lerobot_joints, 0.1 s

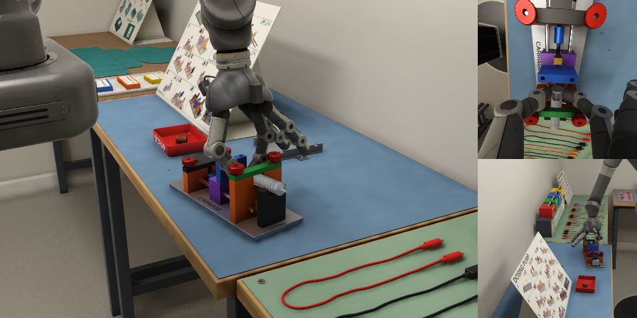R joints -42 40 -29 130 28 21 -26, 445 67 90, 2 -14 -99, 99 13 0, 16, tips 0 -21 175, 30 122 160, 0 18 177, -30 120 161. Torso joints 859. Camera -17 -755 494, 45 81 -38, 87 -49 -2
{"j1.pos": -42.1, "j2.pos": 40.1, "j3.pos": -28.7, "j4.pos": 129.7, "j5.pos": 27.6, "j6.pos": 21.4, "j7.pos": -25.6, "grip.pos": 11, "thumb_x.pos": 0.0, "thumb_y.pos": -21.5, "thumb_z.pos": 175.3, "index_x.pos": 30.3, "index_y.pos": 121.8, "index_z.pos": 159.7, "middle_x.pos": 0.0, "middle_y.pos": 18.1, "middle_z.pos": 176.8, "ring_x.pos": -30.3, "ring_y.pos": 119.6, "ring_z.pos": 160.7, "t1.pos": 858.5}

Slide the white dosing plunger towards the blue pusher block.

{"j1.pos": -39.7, "j2.pos": 39.5, "j3.pos": -26.7, "j4.pos": 129.9, "j5.pos": 28.2, "j6.pos": 20.6, "j7.pos": -27.2, "grip.pos": 1, "thumb_x.pos": 0.0, "thumb_y.pos": -19.6, "thumb_z.pos": 174.8, "index_x.pos": 30.3, "index_y.pos": 118.4, "index_z.pos": 162.7, "middle_x.pos": 0.0, "middle_y.pos": 15.5, "middle_z.pos": 176.0, "ring_x.pos": -30.3, "ring_y.pos": 114.8, "ring_z.pos": 164.6, "t1.pos": 858.5}
